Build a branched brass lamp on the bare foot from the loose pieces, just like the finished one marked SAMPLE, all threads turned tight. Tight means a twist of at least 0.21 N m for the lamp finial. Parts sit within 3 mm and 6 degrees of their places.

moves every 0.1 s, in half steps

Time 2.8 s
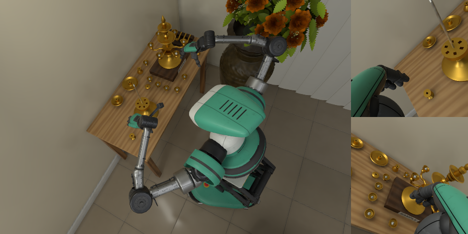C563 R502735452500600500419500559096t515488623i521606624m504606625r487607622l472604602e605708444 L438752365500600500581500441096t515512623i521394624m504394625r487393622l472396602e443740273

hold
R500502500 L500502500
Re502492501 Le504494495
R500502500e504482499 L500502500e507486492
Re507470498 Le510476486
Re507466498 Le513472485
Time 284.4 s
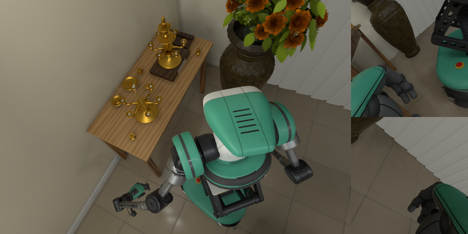C563 R629879382511599490560501580031t515515625i515579626m506544574r490540566l478539559e627774305 L422867297523596513437525427024t514473624i524434625m507434625r490460566l478460560e457777275

R501544498e500538506 L501546498e500548506
R500544500e504536508 L501544498e503548505
R500544500e507538511 L500544500e502548507
R500542500e505536510 L500542500498500499500e502546507
R501542498e501536509 L500542500e500546506
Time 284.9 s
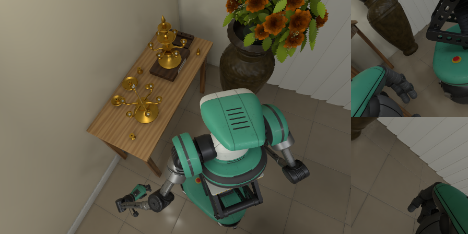C563 R629890382511599490560501580031t515515625i515579626m506544574r490540566l478539559e627783307 L422878297524596512437525426024t514473624i524434625m507434625r490460566l478460560e457789276

R500542500e498536506 L500540500e503546505
R502542501e498536506 L500542500e503546505
R500544500e496538507 L500544500e502548507
R500542500e496536505 L500544500e503548505
R500544500e496538507 L500544500e503550505
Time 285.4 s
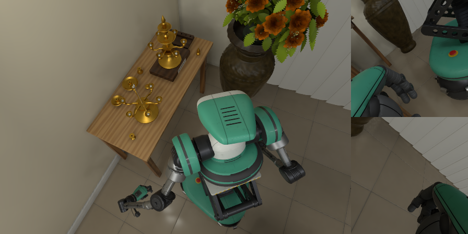C563 R629901382511599490560501580031t515515625i515579626m506544574r490540566l478539559e627792309 L422889297524596512437524426024t514473624i524434625m507434625r490460566l478460560e457800278

R500544500e501538509 L500544500e503550505
R500544500500500500500e505536512 L500544500e505550506
R500546500e504536514 L500546500e504552508
R500544500e503536511 L500544500e504550508
R499544502e499536510 L499544502e504550508
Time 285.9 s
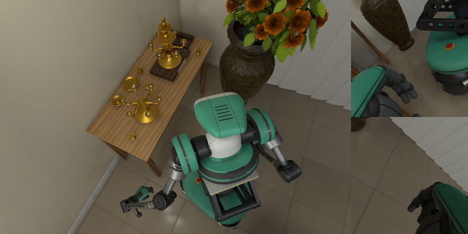C563 R629913382511599490560501580031t515515625i515579626m506544574r490540566l478539559e627802311 L422901297524596512437524426024t514473624i524434625m507434625r490460566l478460560e458813279

R502544501e495536509 L499544502e504552508
R502546501e493538508 L499546502e503554509
R499544502e493536508 L501544503502500501500e503552509
R499538504e493534508 L499540502e504548508
R499530504502500501500e496528507 L499532502e507546504
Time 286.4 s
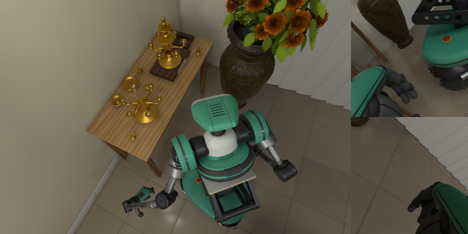C563 R629924382511599490560501580031t515515625i515579626m506544574r490540566l478539559e626811314 L422912297523596512437525426024t514473624i524434625m507434625r490460566l478460560e459826281

R499524502e496520505 L499524502e508542502
R499514502e497512503 L499514504502500501500e508528502
R499504504502500501500e497506501
Re500502500
hold
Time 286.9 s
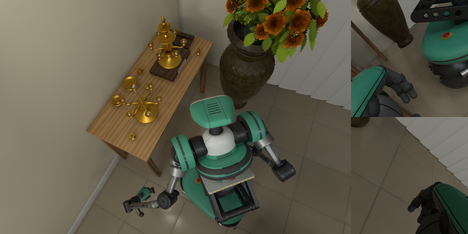C563 R629926383511599492560500580031t515515625i515579626m506544574r490540566l478539559e626813314 L421915298523596514437525427024t514473624i524434625m507434625r490460566l478460560e461832282

hold
L500500500
R500502500
R494518506497500501500
R485542516494502506500
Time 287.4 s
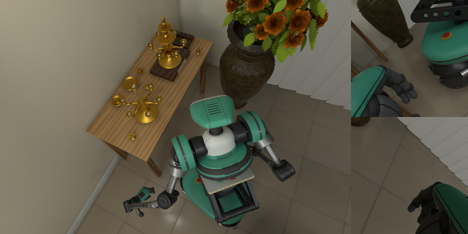C563 R628928384511599491560501580031t515515625i515579626m506544574r490540566l478539559e626814315 L421915298523596513437525427024t514473624i524434625m507434625r490460566l478460560e461832282

R473564525491504510500
R470574530490504512500e506568548
R465580533490502514500e506570556
R467584534489502515500
R464584535487504515500
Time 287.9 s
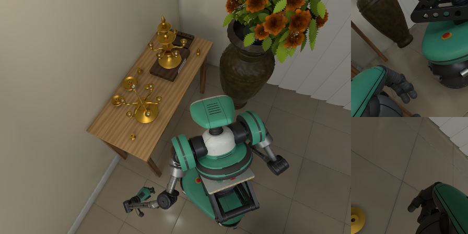C563 R620948391499598482561515577031t515515625i515579626m506544574r490540566l478539559e626831327 L421915298523596513437525427024t514473624i524434625m507434625r490460566l478460560e461832282

R464584535487504515500
R467580534490502514500
R470576530490502514500
R471564525490502512500
R478550523493502508500
